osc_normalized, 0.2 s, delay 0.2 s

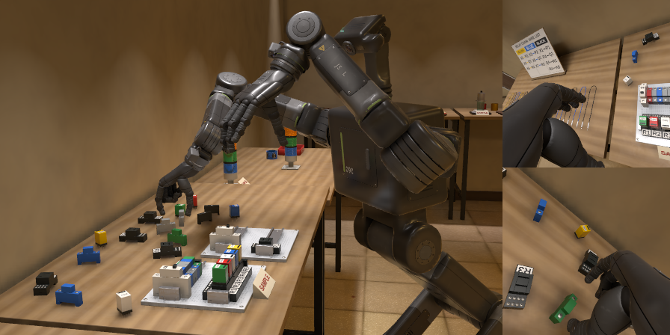R 528 -218 95, 0 1 -100, 82 -57 0, 37, tips 15 11 124, 15 82 125, 7 43 74, -10 40 65, -21 39 58. L 486 232 338, 0 0 -100, -100 0 0, 96, tips 15 12 123, 21 -106 124, 4 -106 125, -13 -107 122, -28 -104 102. Base. Camera 901 1178 502, -39 -90 -20, -92 40 -3

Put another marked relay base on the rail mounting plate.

[0.204, -0.187, -0.052, -0.003, 0.003, 0.005, 0.23, 0.000, 0.000, 0.000, 0.000, 0.000, 0.000, 0.000, 0.000, 0.000, 0.000, 0.000, 0.000, 0.000, 0.000, 0.000, 0.000, 0.000, 0.000, 0.000, 0.000, 0.000, -1.00, 0.000, 0.000, 0.000, 0.000, 0.000, 0.000, 0.000, 0.000, 0.000, 0.000, 0.000, 0.000, 0.000, 0.000, 0.000, 0.000, 0.000, 0.000]
